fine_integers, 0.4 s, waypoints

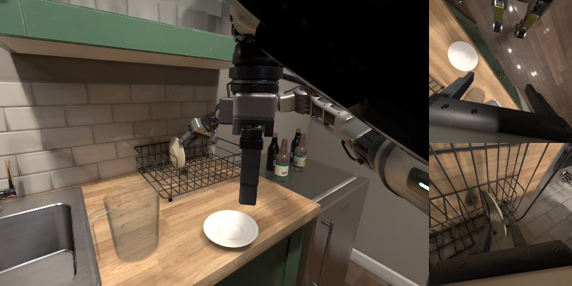R 586 -530 160, 75 -12 -65, 45 82 37, 36. L 339 -40 261, 0 0 -100, 0 100 0, 110. Camera 349 248 390, 14 -95 -27, -99 -15 2
58610,-52975,16046,7414,21581,1781,3582,33924,-4049,26089,6,-31416,-3,11000

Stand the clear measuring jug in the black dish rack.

56399,-46214,18401,5197,22092,1816,3582,33906,-4048,26102,5,-31421,-2,11000
